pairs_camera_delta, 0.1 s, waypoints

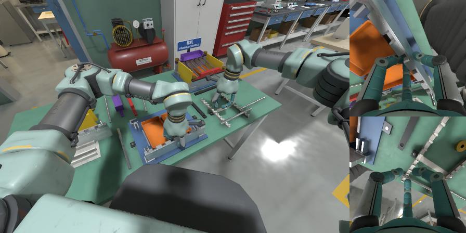R 220 -59 631, -5 68 73, 87 -32 36, 22, tips 0 -19 147, 17 10 147, -16 9 146. L 6 100 546, 0 66 75, 48 66 -58, 9, tips 0 19 146, 6 -7 142, -6 -7 142. Base. Camera 1335, 0 -66 -75

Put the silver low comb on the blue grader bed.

R: position x=+0 y=+0 z=+1 rotation rx=+0.0 ry=+0.4 rz=+0.5 grip=+1 index index_x=+0 index_y=+0 index_z=-1 middle middle_x=+0 middle_y=+0 middle_z=+0 | L: position x=-2 y=+3 z=+3 rotation rx=+0.1 ry=-0.4 rz=-0.1 grip=-9 thumb thumb_x=+0 thumb_y=-22 thumb_z=-13 index index_x=-14 index_y=+12 index_z=-12 middle middle_x=+14 middle_y=+12 middle_z=-12 | base forward=-1 left=+1 turn_left=+0.0
